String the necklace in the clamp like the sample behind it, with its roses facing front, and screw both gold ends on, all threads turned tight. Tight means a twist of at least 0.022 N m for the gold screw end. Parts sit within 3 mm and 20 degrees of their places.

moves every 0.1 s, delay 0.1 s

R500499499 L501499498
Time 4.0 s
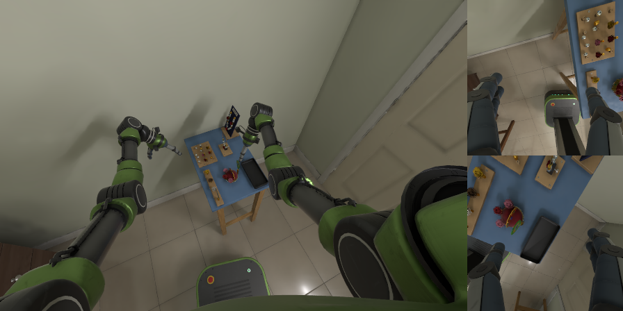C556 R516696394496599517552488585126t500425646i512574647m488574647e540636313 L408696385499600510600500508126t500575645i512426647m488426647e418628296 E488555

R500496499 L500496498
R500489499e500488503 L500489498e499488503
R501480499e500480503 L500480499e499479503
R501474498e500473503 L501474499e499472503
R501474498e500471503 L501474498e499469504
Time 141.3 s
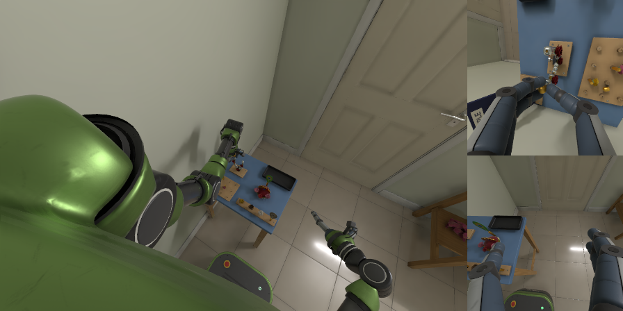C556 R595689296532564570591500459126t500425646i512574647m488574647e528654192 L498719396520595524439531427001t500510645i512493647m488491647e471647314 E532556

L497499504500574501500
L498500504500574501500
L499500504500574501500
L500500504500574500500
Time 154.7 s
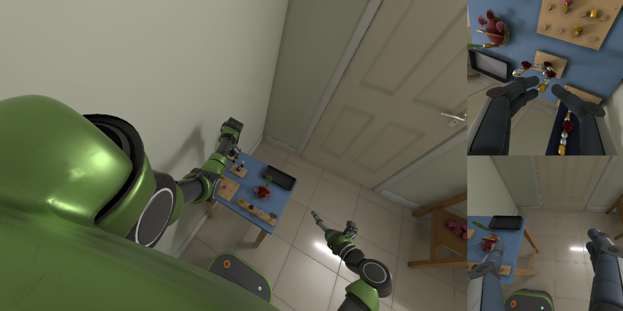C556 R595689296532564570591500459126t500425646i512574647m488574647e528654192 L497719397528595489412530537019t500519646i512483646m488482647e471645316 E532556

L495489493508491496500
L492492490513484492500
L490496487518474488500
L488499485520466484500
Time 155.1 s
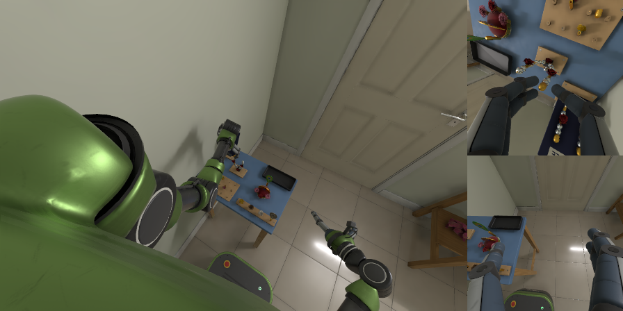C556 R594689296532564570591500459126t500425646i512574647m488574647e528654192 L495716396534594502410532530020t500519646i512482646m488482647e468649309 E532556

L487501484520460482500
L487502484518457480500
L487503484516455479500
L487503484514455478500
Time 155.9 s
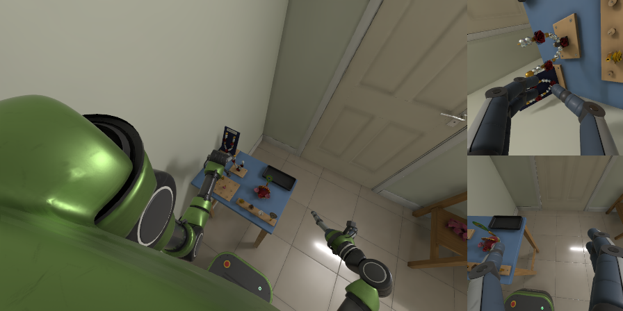C556 R595689296532564570591500459126t500425646i512574647m488574647e529654192 L488718388533564569437570466020t500519646i512482646m488482647e458658275 E532556

L488509486506455475500
L489510486505455475500
L490511487504454475500
L490511488503454475500
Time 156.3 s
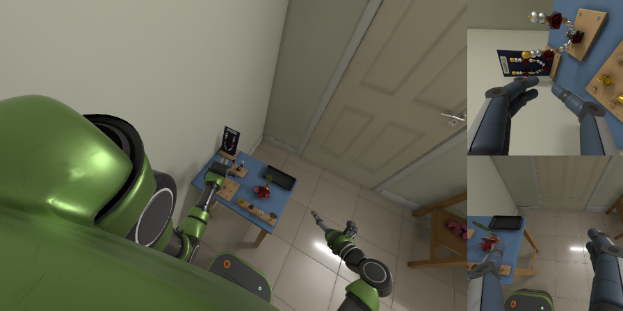C556 R595689296532564570591500459126t500425646i512574647m488574647e529654193 L484721385510553584481584449020t500519646i512482646m488482647e455658267 E532556

L491512488502455474500
L491512489501455474500
L491512490500455474500
L492512491499455474500
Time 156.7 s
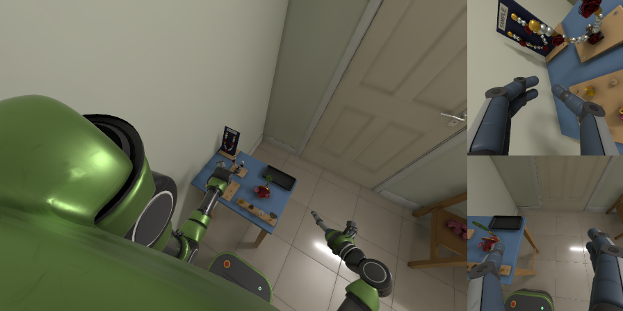C556 R595689296532564570591500459126t500425646i512574647m488574647e529654193 L480725381481552583532583455020t500519646i512482646m488482647e454658265 E532556

L493511492499455474500
L493512492498455473500
L493511493498455473500
L493510494498455473500
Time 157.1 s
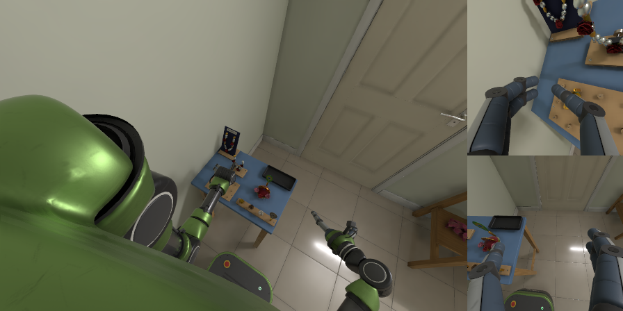C556 R595689296532564570591500459126t500425646i512574647m488574647e529654193 L477729378459563566572567480020t500519646i512482646m488482647e455658268 E532556

L492510494497456473500
L492510494497456473500
L492509494497456473500
L492509495497455473500
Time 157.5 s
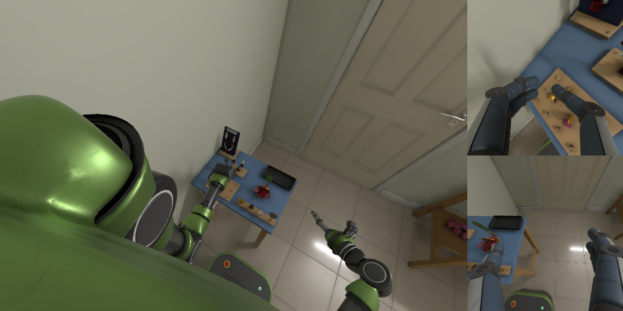C556 R595689296532564570591500459126t500425646i512574647m488574647e529654193 L474733376454578542589542520020t500519646i512482646m488482647e456659271 E532556

L492510494496456473500
L492510495496456473500
L492509495496457474500
L492509496496458475500
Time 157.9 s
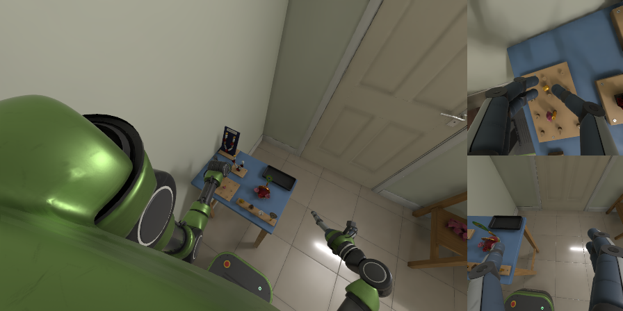C556 R595689296532564570591500459126t500425646i512574647m488574647e529654193 L472737374465592517577518562020t500519646i512482646m488482647e457658273 E532556

L494508496496463477500
L495508496497470481500
L496509497498480488500
L497511497499489493500
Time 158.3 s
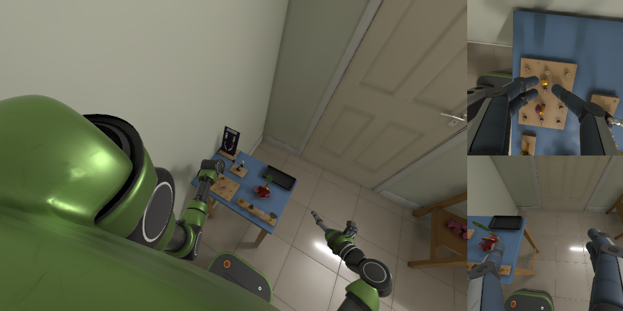C556 R595689296532564570591500459126t500425646i512574647m488574647e529654192 L471740373486599502549505587020t500519646i512482646m488482647e457658274 E532556

L498509498
hold
hold
hold
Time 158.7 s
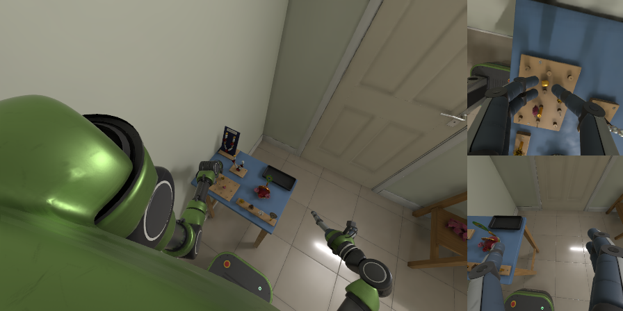C556 R595689296532564570591500459126t500425646i512574647m488574647e529654192 L470742372490599501544504590020t500519646i512482646m488482647e457658275 E532556

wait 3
L500506499
L500512500
L500516500
L500516500
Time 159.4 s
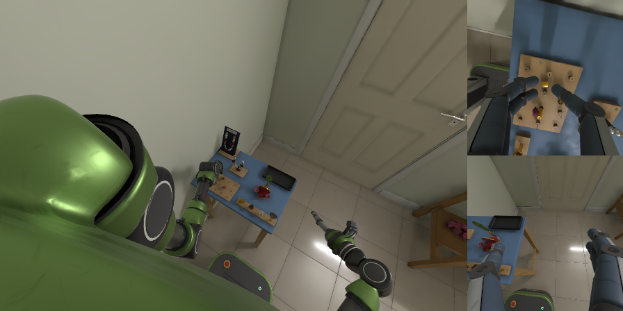C556 R595689296532564570591500459126t500425646i512574647m488574647e529654193 L470744372490599500544504590020t500519646i512482646m488482647e457658276 E532556

L500514499
L500511499
L500507499
L500504499
